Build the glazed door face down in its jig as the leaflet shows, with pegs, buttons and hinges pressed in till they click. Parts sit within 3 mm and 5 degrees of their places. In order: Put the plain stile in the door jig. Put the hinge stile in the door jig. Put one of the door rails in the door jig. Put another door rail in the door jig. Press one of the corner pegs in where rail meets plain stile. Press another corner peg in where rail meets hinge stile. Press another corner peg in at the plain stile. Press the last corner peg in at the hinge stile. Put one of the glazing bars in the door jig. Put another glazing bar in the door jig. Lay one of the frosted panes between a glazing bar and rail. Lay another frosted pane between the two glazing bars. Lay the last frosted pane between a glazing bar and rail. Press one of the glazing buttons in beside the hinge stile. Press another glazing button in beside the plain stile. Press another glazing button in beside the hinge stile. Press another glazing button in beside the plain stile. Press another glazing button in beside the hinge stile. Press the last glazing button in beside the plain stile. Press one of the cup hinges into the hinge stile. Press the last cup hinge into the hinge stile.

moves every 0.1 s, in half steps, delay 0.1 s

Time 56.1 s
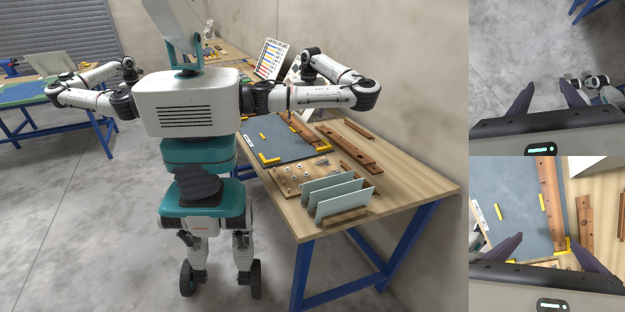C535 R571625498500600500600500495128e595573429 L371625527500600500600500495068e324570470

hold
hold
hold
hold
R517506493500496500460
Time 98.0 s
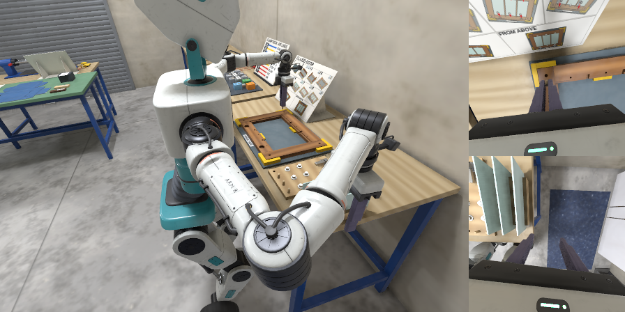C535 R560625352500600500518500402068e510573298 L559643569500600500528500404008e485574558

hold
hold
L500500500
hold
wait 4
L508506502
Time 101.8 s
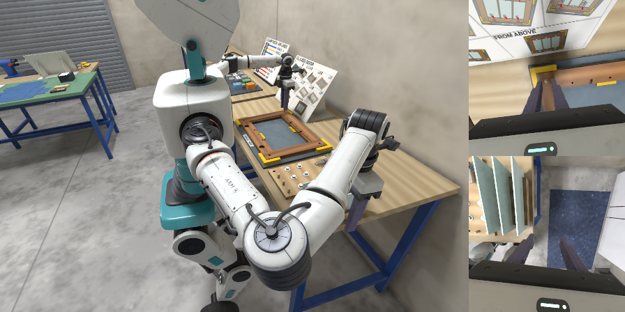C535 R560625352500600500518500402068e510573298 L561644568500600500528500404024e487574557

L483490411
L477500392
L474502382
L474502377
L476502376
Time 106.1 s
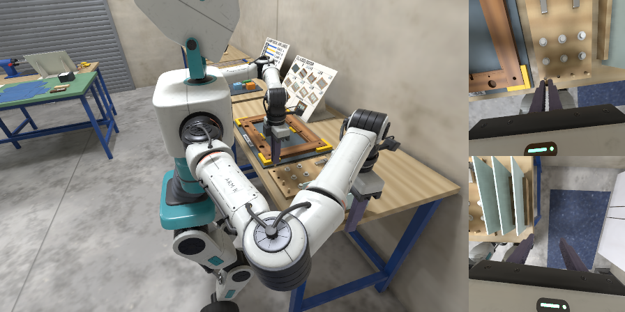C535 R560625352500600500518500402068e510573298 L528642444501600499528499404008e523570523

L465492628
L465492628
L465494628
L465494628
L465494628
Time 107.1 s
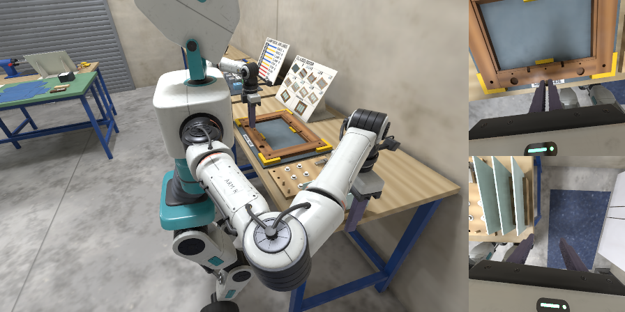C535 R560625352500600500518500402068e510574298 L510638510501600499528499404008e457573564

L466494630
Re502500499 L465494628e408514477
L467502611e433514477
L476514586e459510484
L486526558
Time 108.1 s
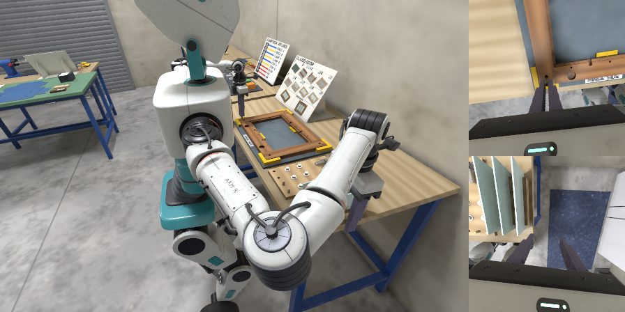C535 R560625352500600500518500402068e510573298 L499643551500600500528500404008e424577558

hold
hold
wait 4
L510506501
L515512503
L511514503
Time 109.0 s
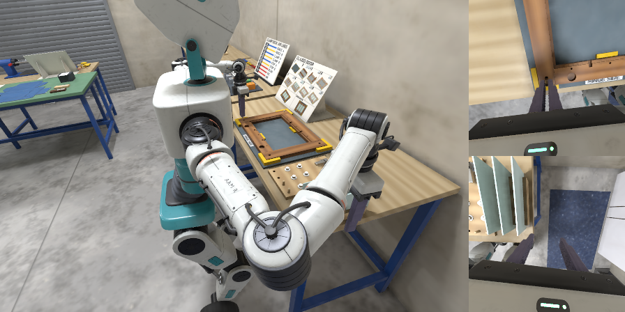C535 R560625352500600500518500402068e510573298 L501644551500600500528500404008e425577558

L504512500
L502514499
L500518500
L498520501
L500518500
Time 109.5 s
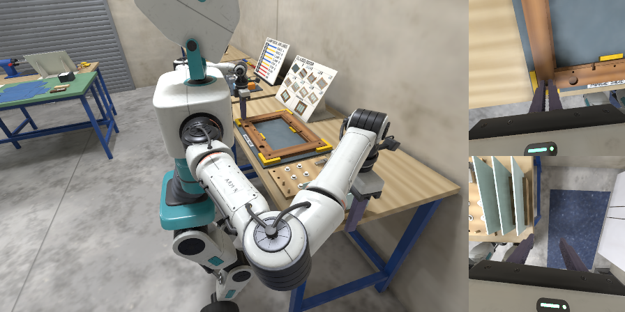C535 R560625352500600500518500402068e510573298 L502649551500600500528500404008e427576559

L500518500
L500522500
L500520500
hold
L497504499
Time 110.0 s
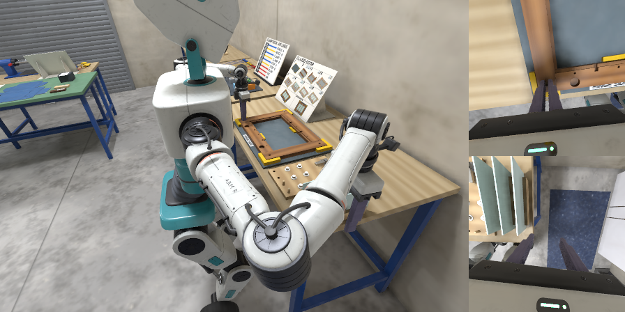C535 R560625352500600500518500402068e510573298 L502651552500600500528500404008e427576559

L497496499
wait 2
L500496500
hold
L500496500500500500516
hold
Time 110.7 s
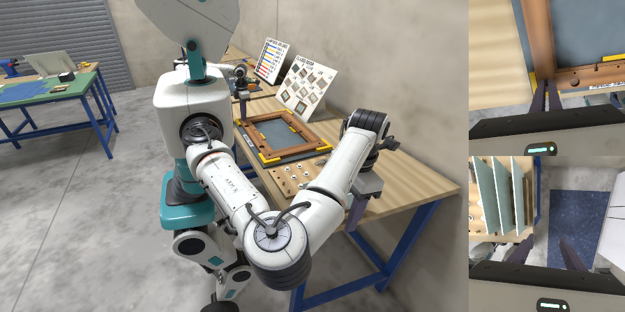C535 R560625352500600500518500402068e510573298 L502650552500600500528500404008e427576559

hold
hold
L500498500
L500482500
L501466497
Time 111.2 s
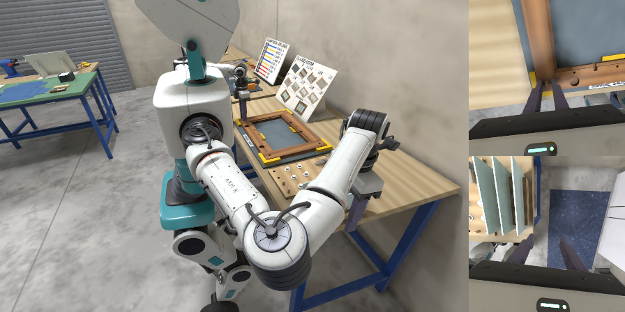C535 R560625352500600500518500402068e510573298 L501649552500600500528500404024e427576559

L504456482
L509456463
L519474430
L527492403
L529502386
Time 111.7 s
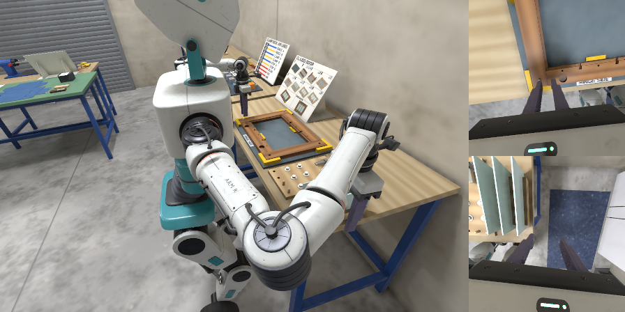C535 R560625352500600500518500402068e510573298 L505640540501600500528500404024e434575561

L530504376
L532502375
Re498500501 L532502375e635486501
L532502375
L534502374e650484470
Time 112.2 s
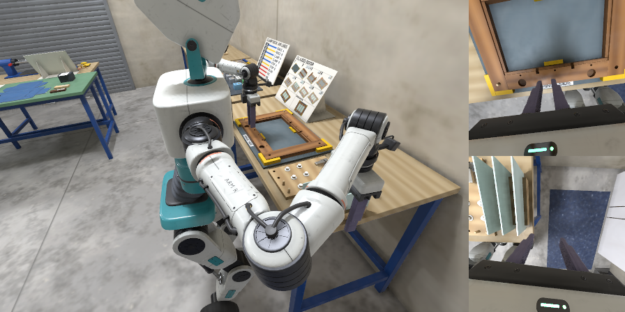C535 R560625352500600500518500402068e510573298 L513641507500600501528501404024e469572563

L533504373e653484451
L534502374e646486434
L534502374e637492416
L534502374e622496406
L533502373e607496396
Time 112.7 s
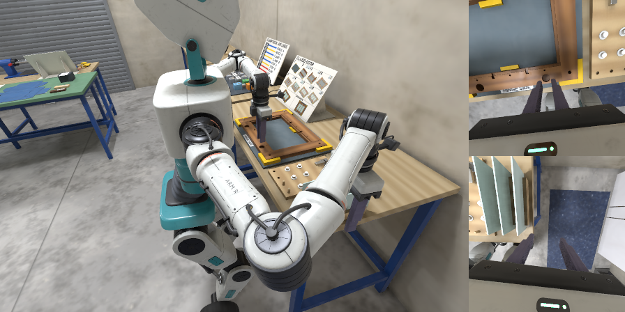C535 R560625352500600500518500402068e510574298 L522641473500600501528501404024e508569542

L533502373
L534502374
L537502375
L535502376
L533504382
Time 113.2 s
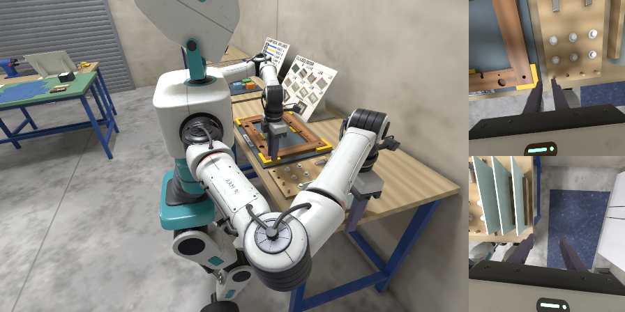C535 R560625352500600500518500402068e510574298 L530642438500600501528501404024e528570509

L528510401
L523518426
L516536459
L510550485
L505542497497500499500
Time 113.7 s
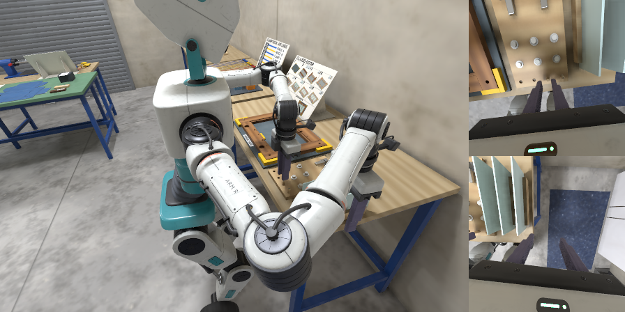C535 R560625352500600500518500402068e510574298 L535648418500600501528501404024e532574492

L503524501
hold
hold
hold
hold
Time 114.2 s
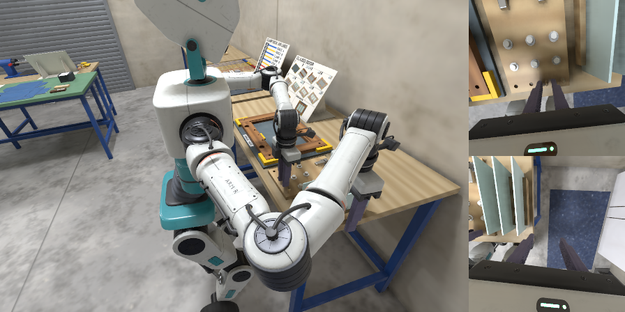C535 R560625352500600500518500402068e510574298 L536653418500600500528500404024e532576493

L500500500500500500476
hold
hold
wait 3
L500498500
L500482500
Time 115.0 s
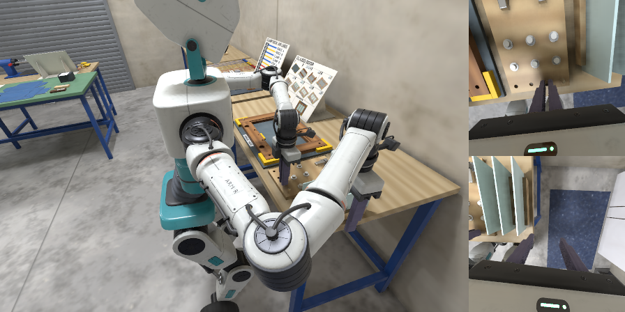C535 R560625352500600500518500402068e510574298 L536653418500600500528500404008e532576493

L504464503
L512454514
L524454532
L545466557
L564482579
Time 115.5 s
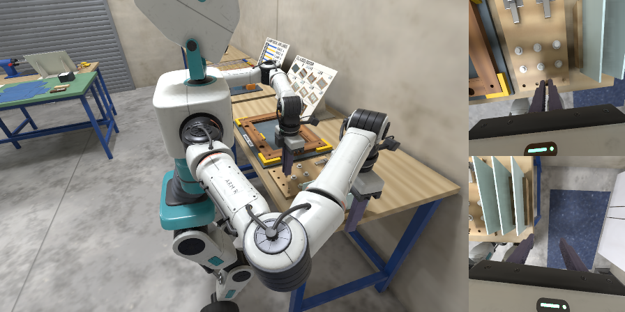C535 R560625352500600500518500402068e510574298 L541642425500600500528500404008e531571500

L576488593
L579490598
L580490600
L580488600
L580488600
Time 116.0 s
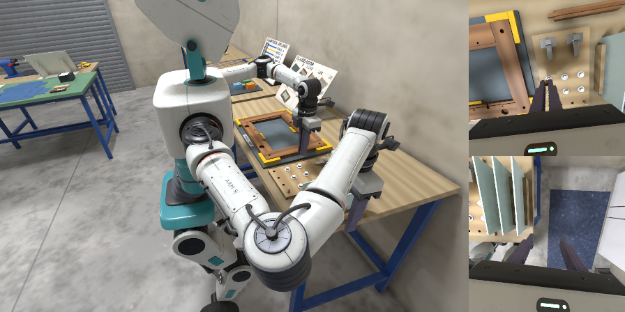C535 R560625352500600500518500402068e510574298 L563639452499600499528499404008e525570517

L579490598
L578490597
L575492591
L558506573
L542520552
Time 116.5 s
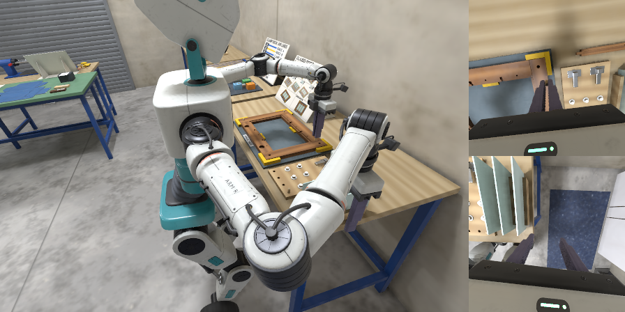C535 R560625352500600500518500402068e510574298 L582637476499600499528499404008e523570522

L524532528
L509534509
L501524502
hold
hold
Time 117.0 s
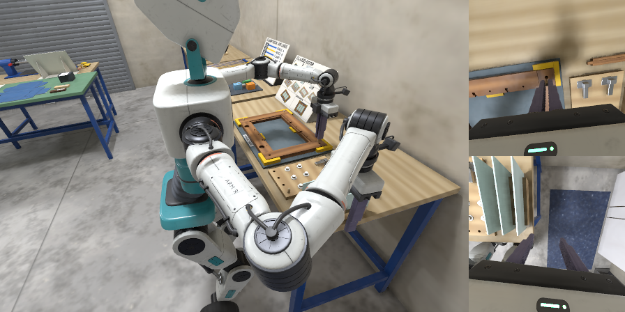C535 R560625352500600500518500402068e510574298 L586643480500600500528500404008e523573522

hold
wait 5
L507506501
L513512502
L510514501
L503514501
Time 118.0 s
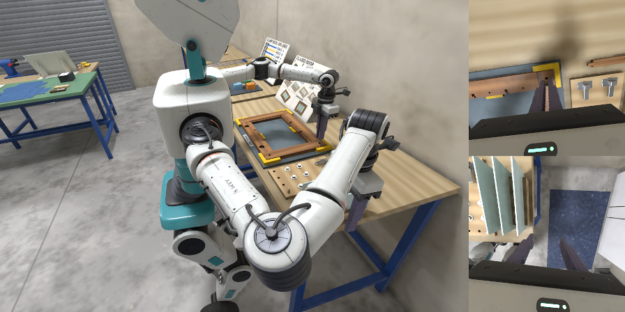C535 R560625352500600500518500402068e510574298 L587645480500600500528500404008e524574521

L500516500
L500518500
L500518500
L500518500
L500520500
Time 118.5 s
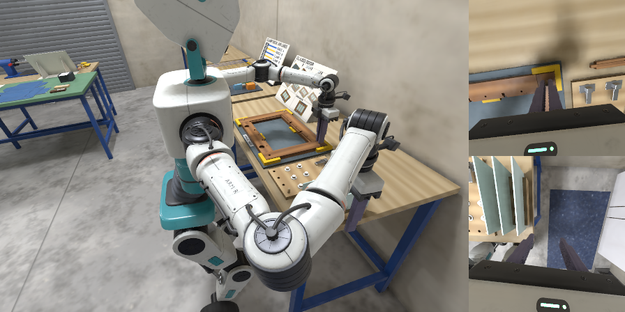C535 R560625352500600500518500402068e510574298 L587649480500600500528500404008e524576520

L500524500
hold
hold
L500508500
L499498498
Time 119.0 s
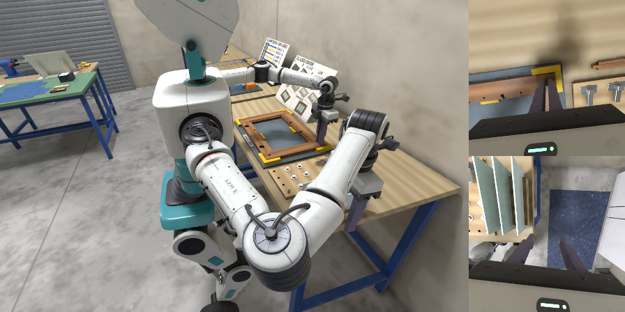C535 R560625352500600500518500402068e510574298 L587651481500600500528500404008e524577520

hold
hold
hold
hold
R500500500500500500460 L500498500500498500516
R500500500500500500460
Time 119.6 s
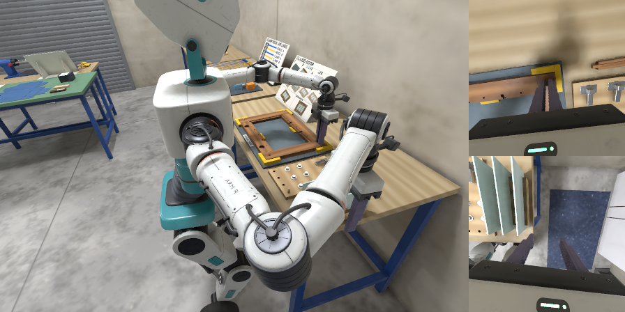C535 R560625352500600500518500402068e510574298 L587651480500600500528500404008e524577520

R500500500500500500460 L500498500500500500500
L500498500
hold
R500500500500500500475
hold
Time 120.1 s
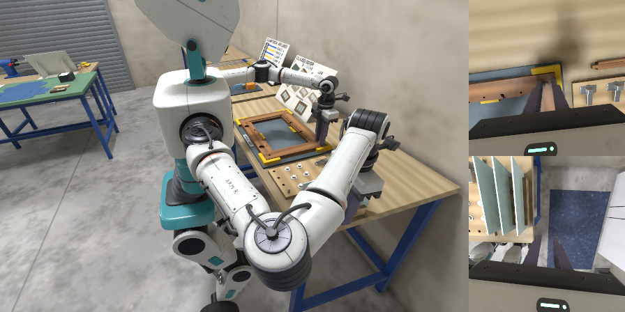C535 R560625352500600500518500402028e510574298 L587650480500600500528500404024e524577520

hold
R494504506 L500490500
R483508519 L500472500
R468514538500498500500 L490454508
R451522561500494500500 L477446520500502500500
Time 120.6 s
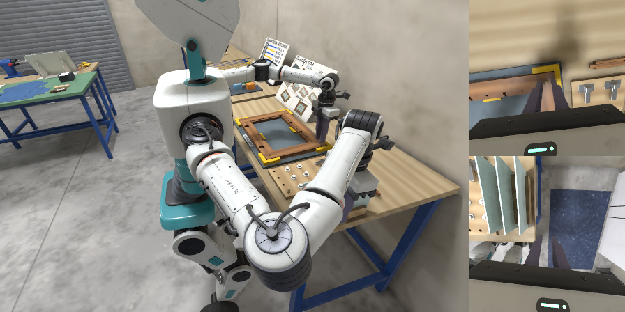C535 R556627356500600500518500402024e511574298 L587645481500600500528500404024e523574522

R439528581500494500500 L454452541
R436532592500494500500e548502526 L429464562498504501500e443478583
R445534603501494502500 L410474577e427478592
R456534611501494502500 L402476583501504502500e415484590
R469534615501494502500 L400476584501506502500
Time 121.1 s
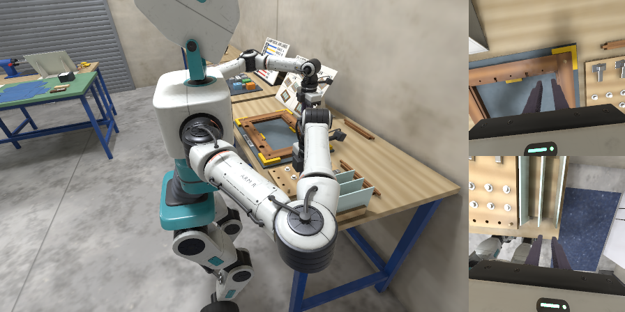C535 R541635382500600499524499403024e527577309 L567635498501600500525500403024e507568543

R483532614501494502500 L400476584499506503500
R493534604503494501500 L400476584499504503500
R496536584 L397476583499504503500
R497542554502498499500 L401474581501506502500
R500552525e509520520 L408476578502506504500
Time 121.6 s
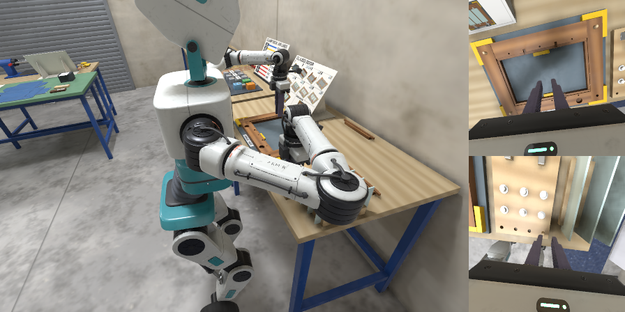C535 R539645406500600499528499404024e544583332 L540628520502600500520499402024e476569561

R501548506 L425482564500504504500
R502530499 L446488543
R502514499 L467494527501502502500
R500504500
hold
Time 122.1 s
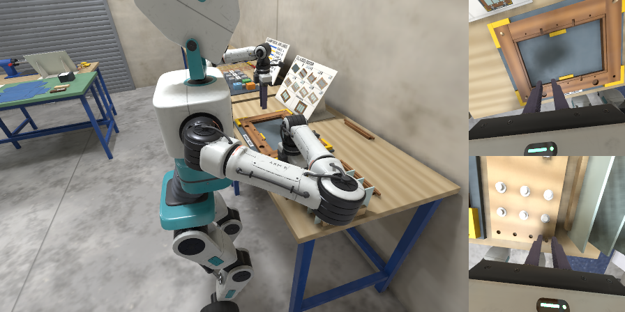C535 R539653407500600500528500404024e544586332 L527625531501600500518500402024e461570564

L500500500
hold
R500500500500500500476
hold
hold
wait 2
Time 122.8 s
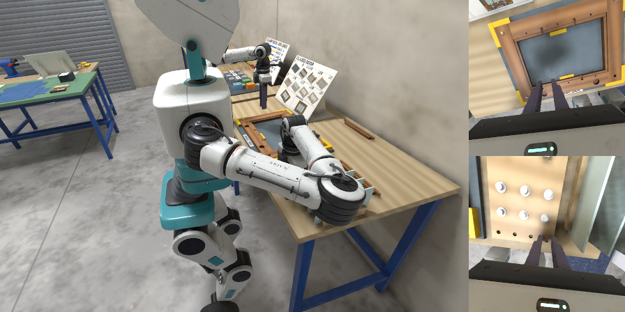C535 R539653407500600500528500404008e544586332 L527625531500600500518500402024e461570564

hold
R500492500
R500476500
R499462507
R495452521
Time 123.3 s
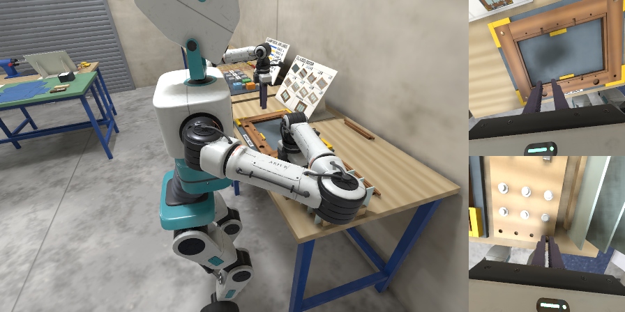C535 R539648408500600500528500404008e545584333 L527625531500600500518500402024e461570564

R490456544
R484470570
R477482595
R474486607
R473486613
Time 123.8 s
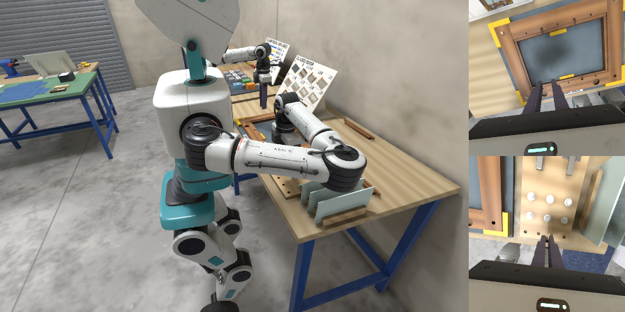C535 R534640428500600499528499404008e552580357 L527625531500600500518500402024e461570564

R474488615
R474488612
R475488605
R480496588
R485514565
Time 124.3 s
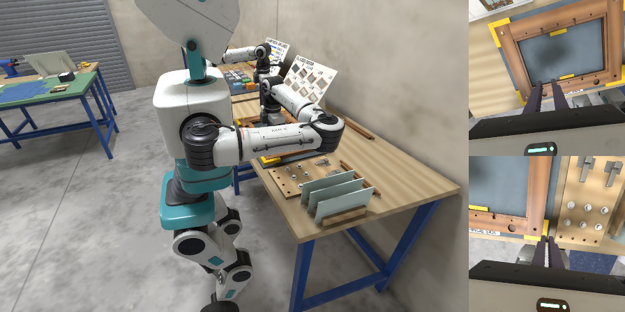C535 R527637457500600499528499404008e551578387 L527625531500600500518500402024e461570564

R494528540
R498534517
R500528504
hold
hold
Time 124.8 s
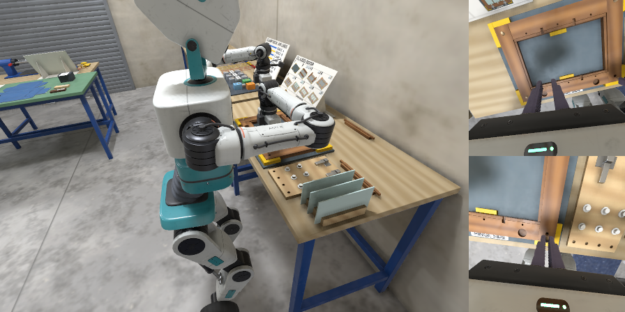C535 R526644462500600500528500404008e550581391 L527625531500600500518500402024e461570564

R500500500
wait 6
R505506502
R513512502
R510514501
R503512501
R500514500
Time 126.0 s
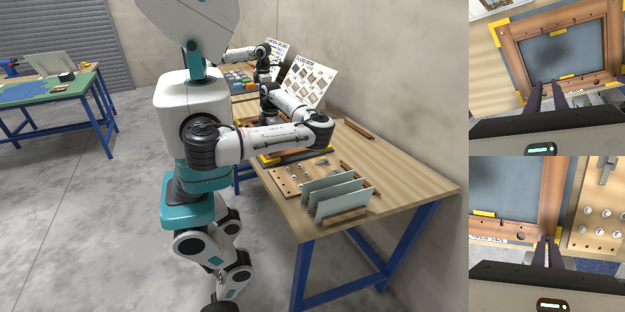C535 R527646463500600500528500404008e550582391 L527625531500600500518500402024e461570564

R500518500
R500520500
R500520500
R500520500
R500524500
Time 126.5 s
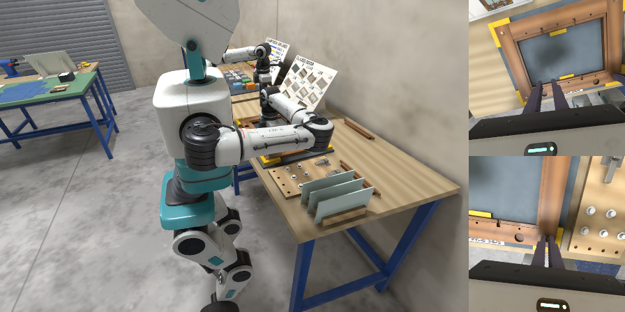C535 R527650463500600500528500404008e549584391 L527624531500600500518500402024e461570564

hold
hold
R500506500
R500498500
R500496500
hold
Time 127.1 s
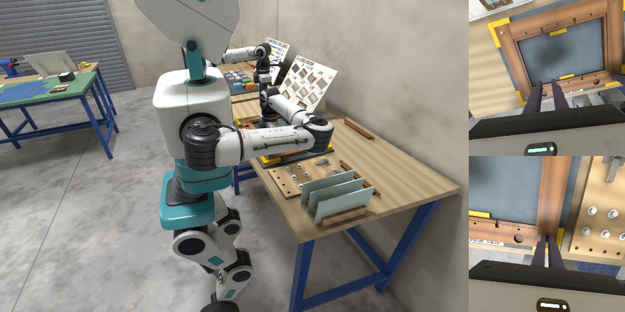C535 R527651463500600500528500404008e549585391 L527625531500600500518500402024e461570564

hold
hold
R500498500500500500516
hold
hold
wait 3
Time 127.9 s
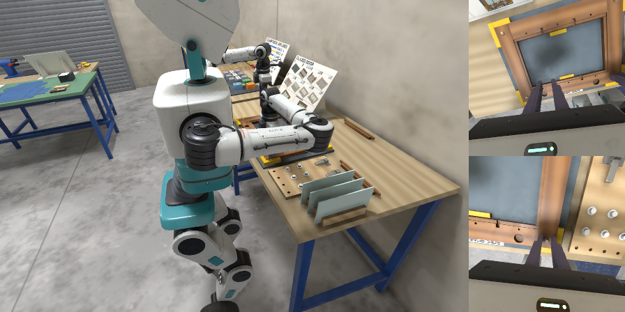C535 R527650463500600500528500404024e549584391 L527625531500600500518500402024e461570564

R499498498
R499482498
R501464497
R502454483
R504450461
R509462429500502500500
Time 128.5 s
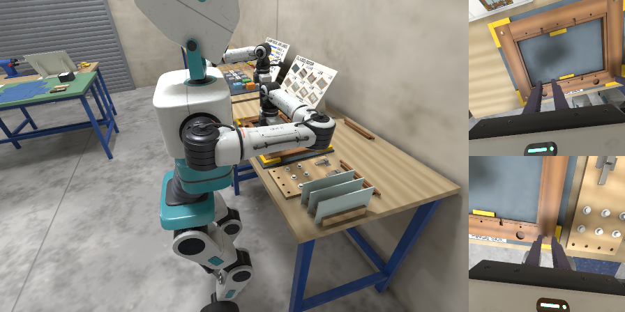C535 R528642460500600500528500404024e551580387 L527625531500600500518500402024e461570564

R513478399
R515484382498504501500
R514484376
R516484375498504501500
R520484373
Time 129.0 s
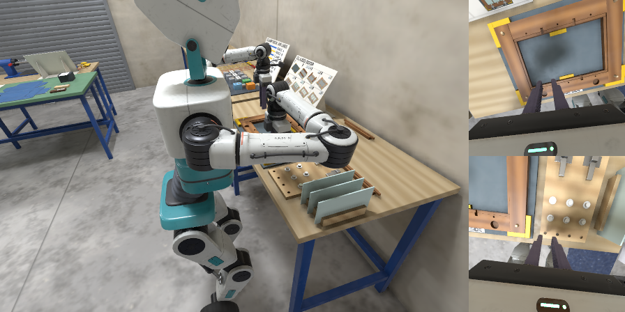C535 R531636431501600501526501403024e552578356 L527625531500600500518500402024e461570564

R525484375498502501500
R528486375498504501500
R533486377
R539484379496504502500
R547484381
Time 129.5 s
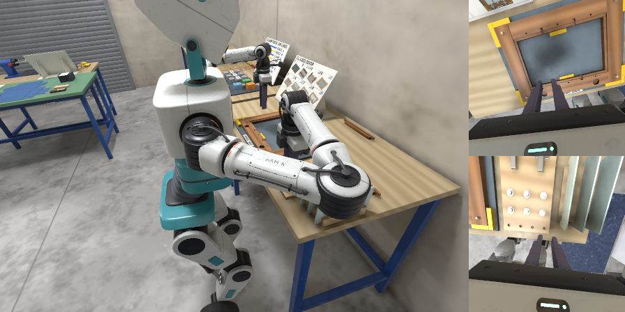C535 R539631397501600501523501403024e537577320 L527625531500600500518500402024e461570564

R550484384498504501500
R555484383
R554484386498502501500
R552486392497504499500
R548486403
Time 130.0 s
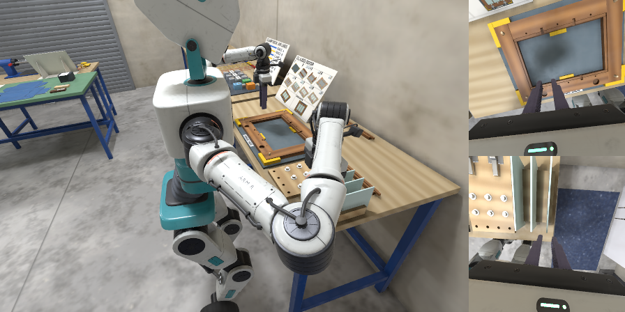C535 R552627369499600501520501402024e518576303 L527625531500600500518500402024e461570564

R536490428
R524494453
R513498477
R503498494500502500500
R500500500
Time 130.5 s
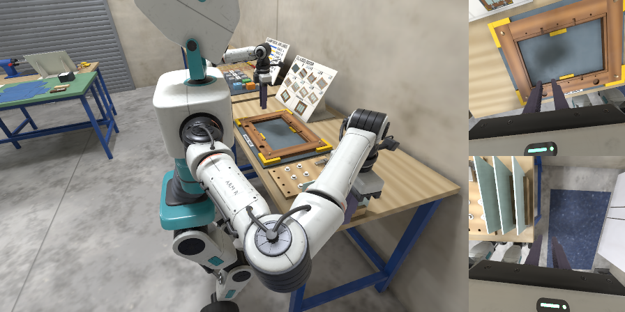C535 R560625352500600500518500402024e510575298 L527625531500600500518500402024e461570564

hold
hold
hold
R501500502
hold
hold
